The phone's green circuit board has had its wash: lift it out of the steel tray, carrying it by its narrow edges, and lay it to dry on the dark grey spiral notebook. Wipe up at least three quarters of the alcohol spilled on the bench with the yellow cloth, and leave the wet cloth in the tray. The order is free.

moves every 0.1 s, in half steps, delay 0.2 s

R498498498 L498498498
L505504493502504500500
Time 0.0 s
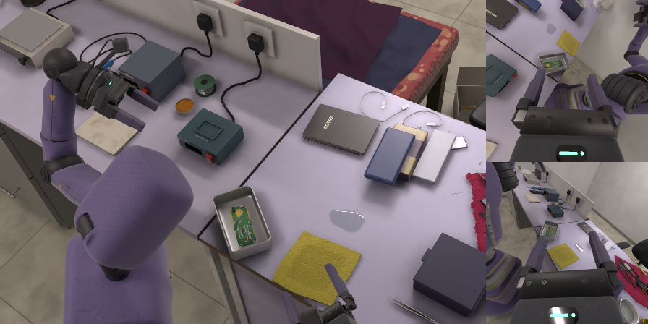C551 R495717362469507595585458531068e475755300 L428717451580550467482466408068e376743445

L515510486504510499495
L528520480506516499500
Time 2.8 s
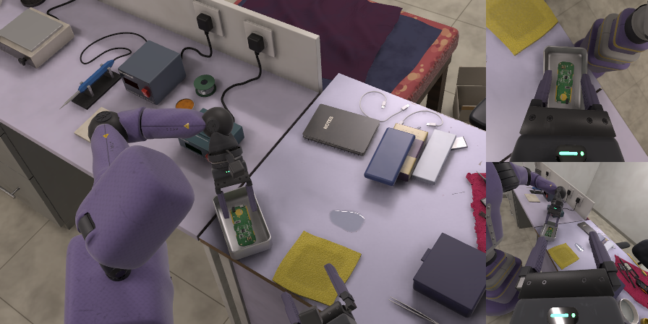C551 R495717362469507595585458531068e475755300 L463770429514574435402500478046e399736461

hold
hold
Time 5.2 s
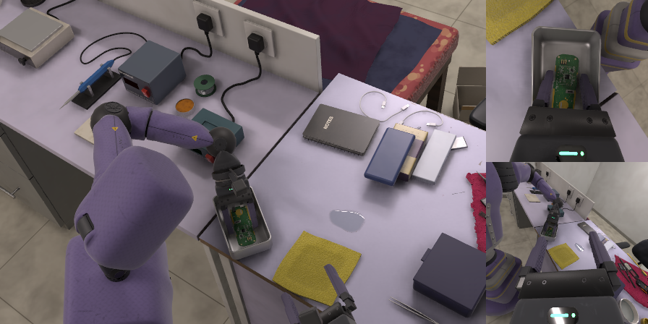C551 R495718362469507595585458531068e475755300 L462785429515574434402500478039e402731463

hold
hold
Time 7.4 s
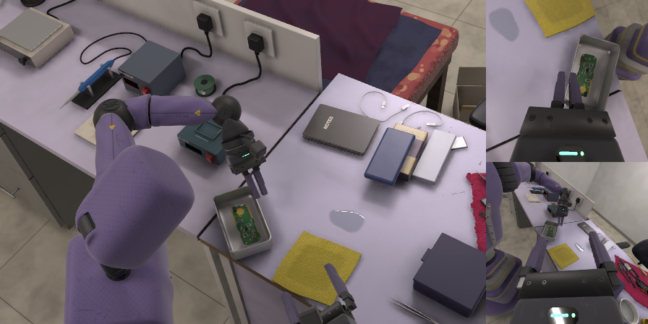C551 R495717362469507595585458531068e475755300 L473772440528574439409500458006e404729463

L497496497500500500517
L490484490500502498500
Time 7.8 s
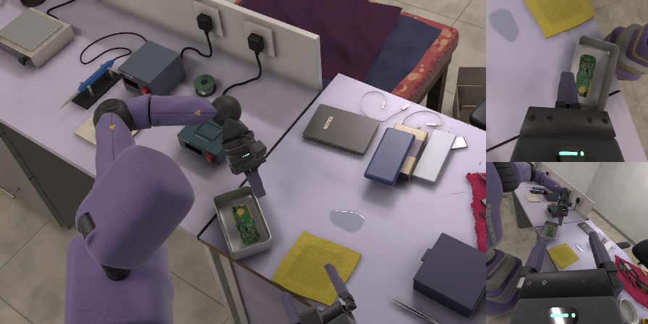C551 R495718362469507595585458531068e475755300 L472770439528574439409500458009e403730463

L456480450494516499500
L465502463496512499500
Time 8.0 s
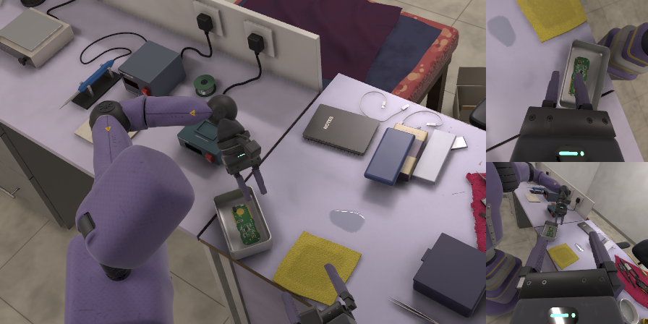C551 R495717362469507595585458531068e475755300 L469767435526573436407500462038e400730462

L481520480498508498500
L492518490
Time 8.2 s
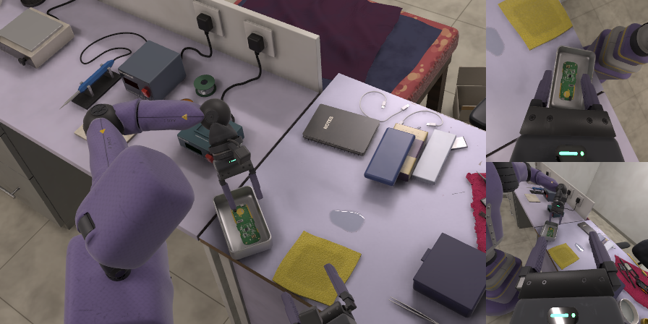C551 R495717362469507595585458531068e475755300 L465767431523572434406500467046e397731461

L497508495
L498502498
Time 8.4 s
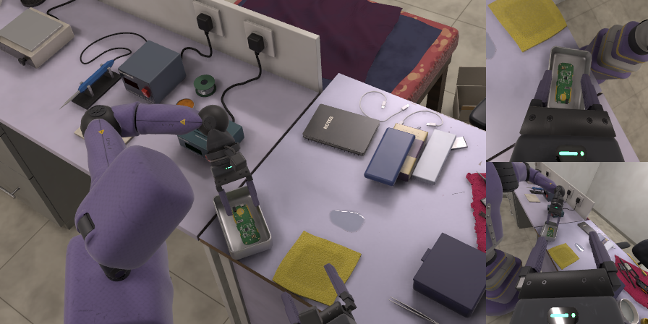C551 R495718362469507595585458531068e475755300 L464770430522571433405500468046e397731461

hold
hold
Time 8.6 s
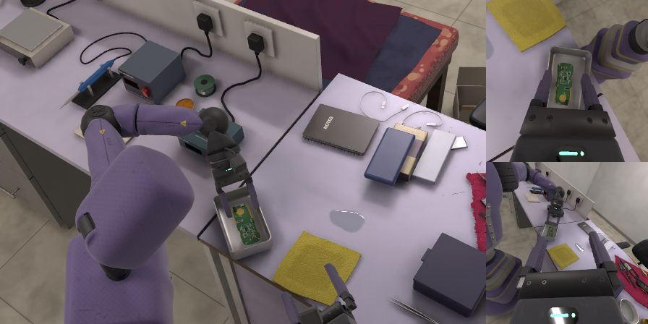C551 R495717362469507595585458531068e475755300 L464770430522571433405500468046e397731461

hold
L498518498
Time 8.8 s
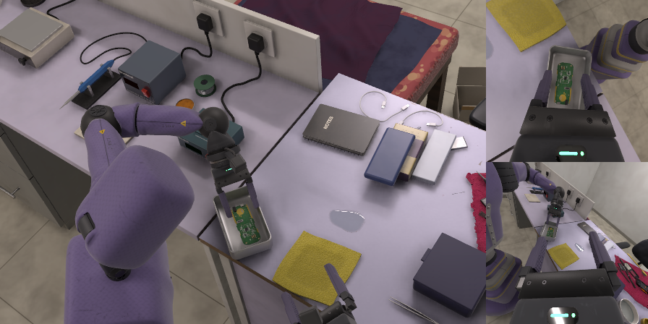C551 R495717362469507595585458531068e475755300 L464770430522571433405500468046e397731461

L497540497498500500500
L498550498
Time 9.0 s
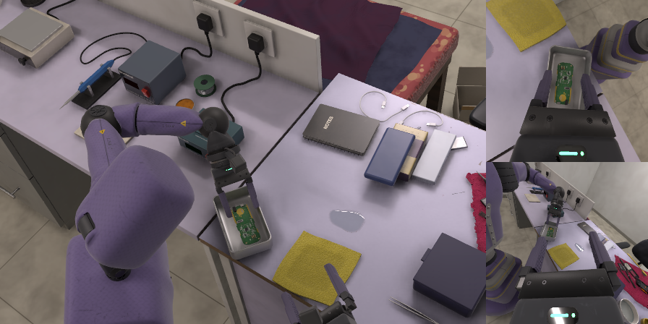C551 R495717362469507595585458531068e475755300 L464772430522571433405500468046e397731461

L498552498
L498542498
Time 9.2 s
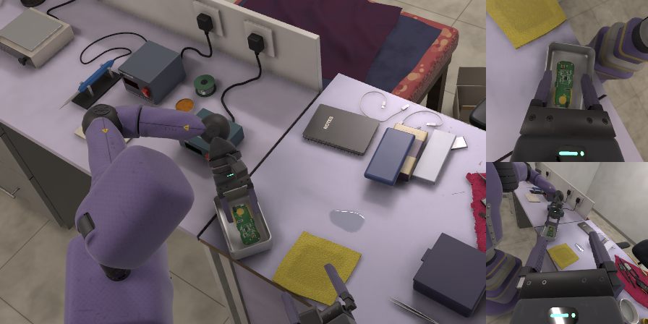C551 R495717362469507595585458531068e475755300 L464778429522570432405499468046e399731462

L498528498
L498518498
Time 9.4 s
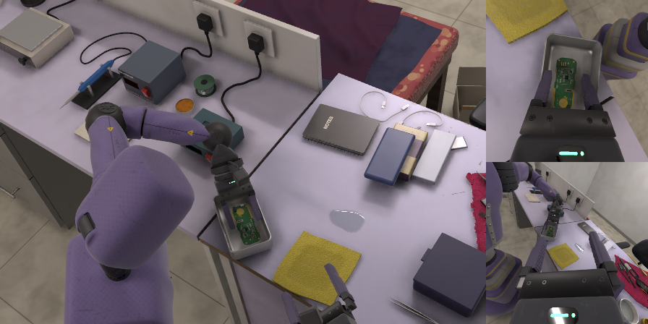C551 R495717362469507595585458531068e475755300 L464783429522570432405499468046e400730462

L498512498
hold
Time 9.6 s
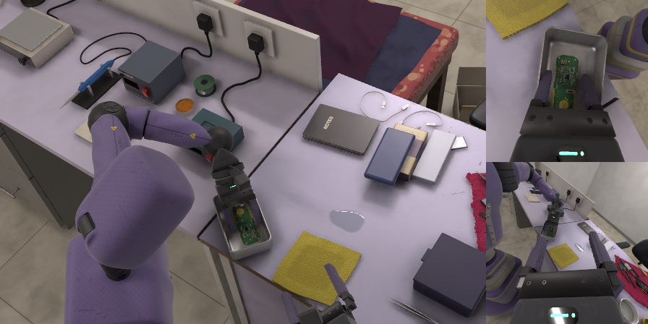C551 R495717362469507595585458531068e475755300 L464785429522570432405499469046e401730462

hold
hold
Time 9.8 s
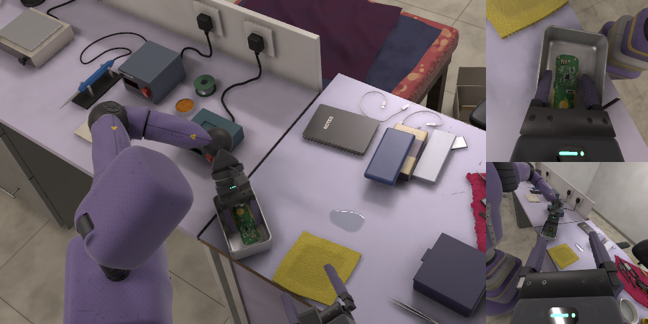C551 R495717361469507595585458531068e475755300 L464785429522570432405500468046e401730462

hold
L500506498500500500495
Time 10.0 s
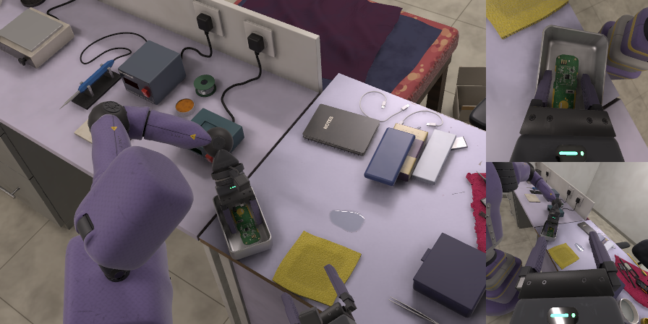C551 R495718362469507595585458531068e475755300 L464785429522570432405500468046e401730462

hold
L498506498502500502495
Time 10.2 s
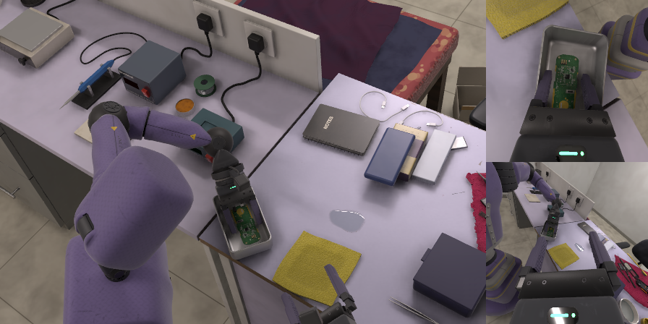C551 R495718362469507595585458531068e475755300 L464785429523570432405500468045e401730462

L496506499502500502495
hold
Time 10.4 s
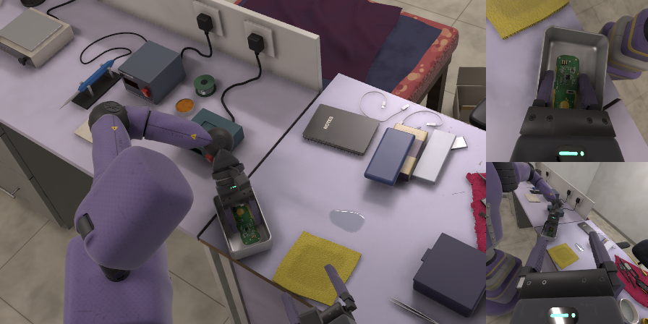C551 R495718362469507595585458531068e475755300 L464785429523570432405500469040e401730462

L498506498502500502495
hold
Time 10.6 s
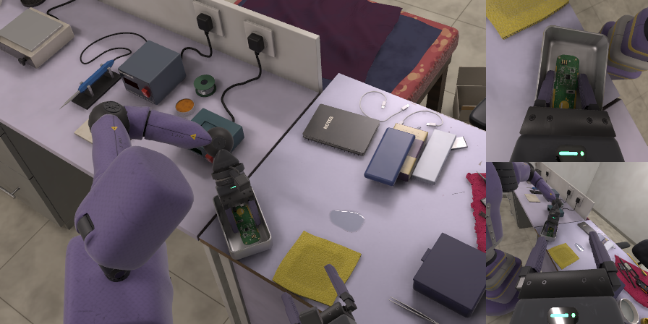C551 R495718362469507595585458531068e475755300 L464785429523570432405500469038e401730462

hold
L498506498500500500500
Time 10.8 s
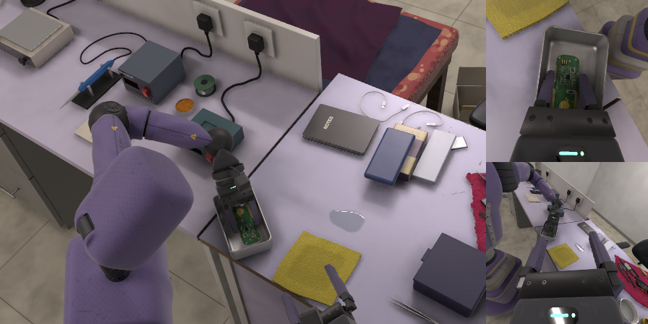C551 R495717362469507595585458531068e475755300 L464785429522570432405500468038e401730462

hold
hold
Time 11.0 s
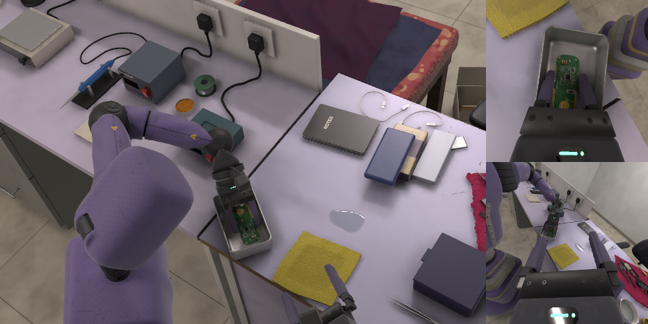C551 R495718362469507595585458531068e475755300 L464785429523570432405500468038e401730462

L498490498
L498468498
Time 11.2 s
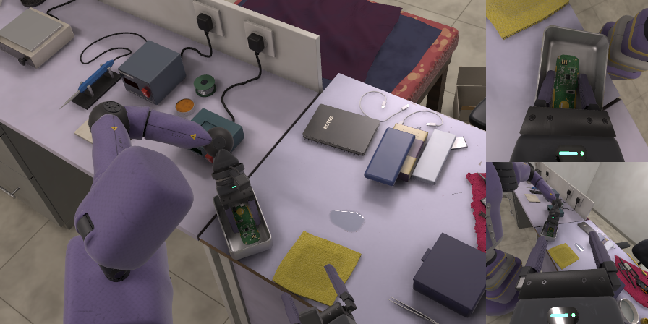C551 R495717362469507595585458531068e475755300 L464785429523570432405500468038e401730462

L500438502
L508422509500498500500
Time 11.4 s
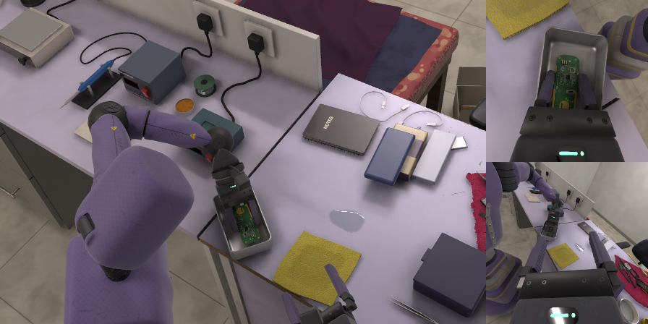C551 R495718362469507595585458531068e475755300 L464782430522570433405500468038e400730462

L529436531500486500500
L550460551500472500500
